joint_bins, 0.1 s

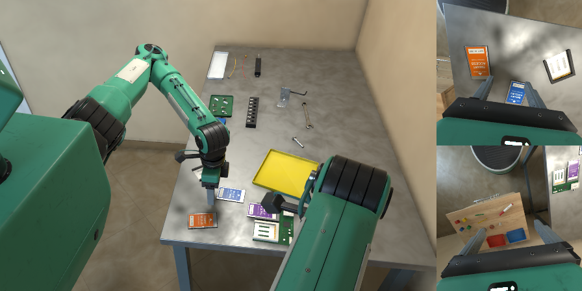R joints 107 13 -88 84 -74 97 -107, 578 29 308, 0 0 -100, 0 100 0, 110. L joints -47 82 28 140 72 -82 51, 315 392 45, 0 -2 -100, -8 100 -2, 69. Torso joints 616. Camera 484 -271 828, -17 73 -66, 98 22 -1

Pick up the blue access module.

128 128 128 128 128 128 128 255 130 136 126 119 134 134 122 161 128
